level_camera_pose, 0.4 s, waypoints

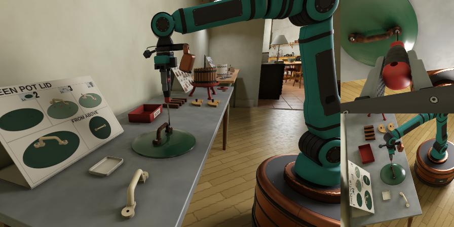R -20 107 736, 0 100 0, 31 0 95, 31. Camera 319, -1 28 96, 100 5 0
R495527434500600500531500595031

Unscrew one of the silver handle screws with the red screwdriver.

R495526435500600500594500533022
